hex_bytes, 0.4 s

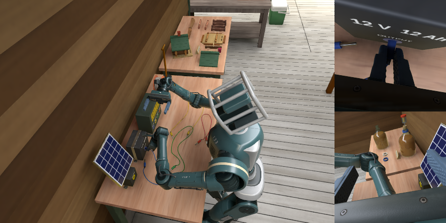R -150 904 959, -30 15 -94, -95 0 30, 110. L -235 1247 967, -51 85 13, 26 1 96, 12. Base. Camera 1298, -6 69 72, 100 9 0

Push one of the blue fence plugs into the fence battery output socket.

8008008008008008000007DB8037DC7FD7F87F4C1D8047FF800
